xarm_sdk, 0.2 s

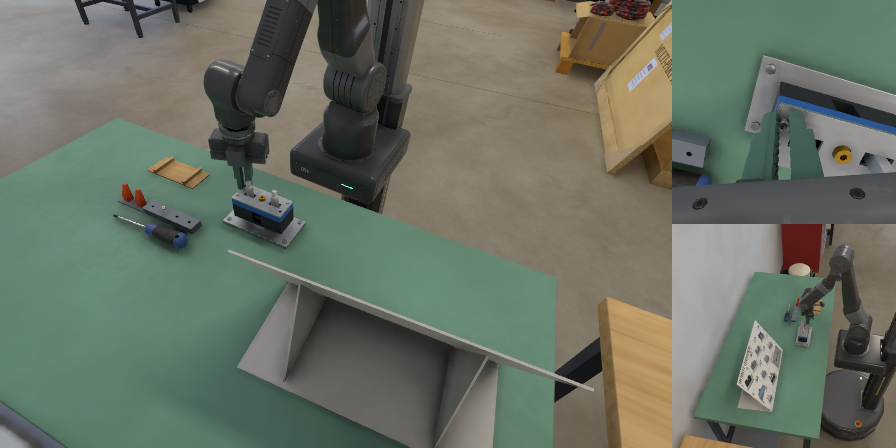R 377 -106 92, 0 0 -100, -41 91 0, 8. Base. Camera 852 330 612, -64 -28 -71, -46 88 7
arm.set_servo_cartesian([377.3, -106.3, 92.1, -179.7, 0.1, -155.7])
arm.set_gripper_position(60)
base.move(0.0, 0.0, 0.0)

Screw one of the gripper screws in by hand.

arm.set_servo_cartesian([378.0, -106.3, 91.8, -179.9, 0.2, -166.2])
arm.set_gripper_position(176)
